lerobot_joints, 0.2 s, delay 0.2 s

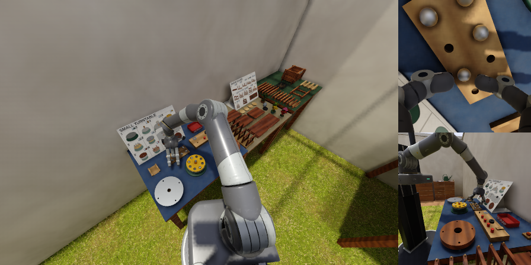R joints -7 66 33 80 -53 60 -150, 592 296 829, -11 -1 -99, -99 -7 11, 25, tips 0 -25 158, 30 124 157, 0 23 160, -30 125 157. Torso joints 837. Base. Camera 18 150 1703, 66 -6 -75, -9 -100 0
{"j1.pos": -6.7, "j2.pos": 65.7, "j3.pos": 33.3, "j4.pos": 80.3, "j5.pos": -53.1, "j6.pos": 59.9, "j7.pos": -150.0, "grip.pos": 17, "thumb_x.pos": 0.0, "thumb_y.pos": -25.5, "thumb_z.pos": 157.7, "index_x.pos": 30.3, "index_y.pos": 124.4, "index_z.pos": 157.0, "middle_x.pos": 0.0, "middle_y.pos": 23.1, "middle_z.pos": 160.1, "ring_x.pos": -30.3, "ring_y.pos": 124.5, "ring_z.pos": 157.2, "t1.pos": 836.5, "forward.pos": 0.0, "left.pos": 0.0, "turn_left.pos": 0.0}

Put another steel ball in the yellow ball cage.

{"j1.pos": -6.9, "j2.pos": 66.7, "j3.pos": 33.0, "j4.pos": 79.8, "j5.pos": -53.3, "j6.pos": 59.1, "j7.pos": -149.7, "grip.pos": 9, "thumb_x.pos": 0.0, "thumb_y.pos": -21.6, "thumb_z.pos": 157.8, "index_x.pos": 30.3, "index_y.pos": 123.9, "index_z.pos": 157.6, "middle_x.pos": 0.0, "middle_y.pos": 15.5, "middle_z.pos": 160.1, "ring_x.pos": -30.3, "ring_y.pos": 124.5, "ring_z.pos": 157.4, "t1.pos": 836.6, "forward.pos": 0.0, "left.pos": 0.0, "turn_left.pos": 0.0}
